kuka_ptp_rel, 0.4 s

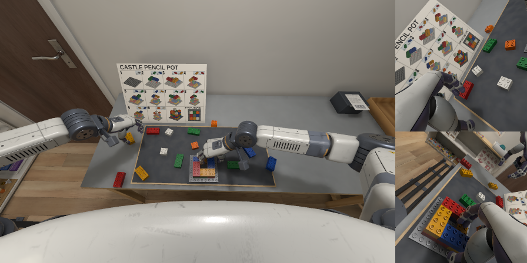R joints 50 47 -88 113 71 -42 -27, 365 -65 64, -2 1 -100, 3 100 1, 55, tips 15 11 124, 24 82 125, 7 82 125, -10 41 60, -22 40 55. L joints 52 75 -79 121 55 -38 22, 451 260 141, 0 0 -100, -82 57 0, 54, tips 15 -12 125, 24 -81 126, 7 -82 125, -10 -40 66, -21 -39 59. Torso joints 759. Base. Head -1 58. Camera 119 -1 696, 53 -1 -85, -2 -100 0

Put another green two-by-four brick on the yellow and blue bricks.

R: PTP_REL {A1 -7.75, A2 6.57, A3 6.33, A4 9.20, A5 -23.15, A6 -1.24, A7 31.56}
R: GRIP(54.1)
R: SET_middle({middle_x -0.9, middle_y -0.6, middle_z -0.2})
R: SET_ring({ring_x 0.1, ring_y -0.7, ring_z 3.6})
R: SET_little({little_x 0.6, little_y -1.1, little_z 2.9})
L: PTP_REL {A1 0.01, A2 -0.03, A3 -0.01, A4 -0.07, A5 0.07, A6 0.02, A7 -0.07}
L: GRIP(54.2)
